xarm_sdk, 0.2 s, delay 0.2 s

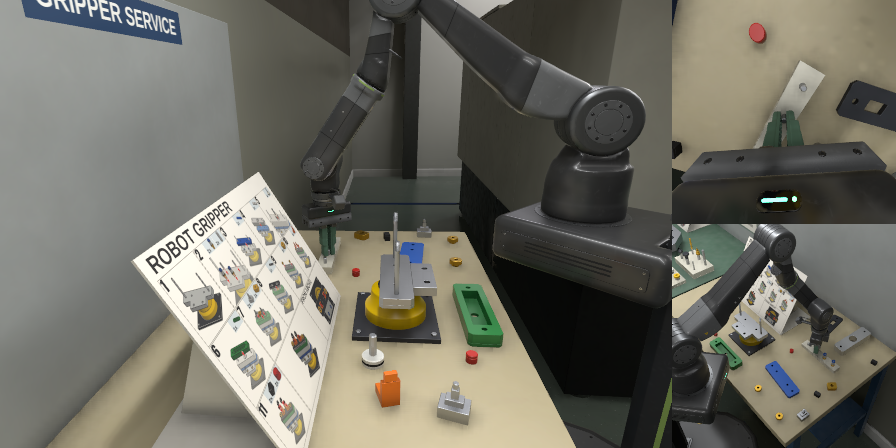R 501 305 811, 0 0 -100, 18 98 0, 7. Base. Camera -294 848 1201, 77 -55 -32, -59 -81 -3
arm.set_servo_cartesian([500.6, 305.2, 810.5, -180.0, -0.1, 169.8])
arm.set_gripper_position(51)
base.move(0.0, 0.0, 0.0)

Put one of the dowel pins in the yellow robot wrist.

arm.set_servo_cartesian([479.7, 310.9, 841.6, -179.9, -0.1, 169.0])
arm.set_gripper_position(3)
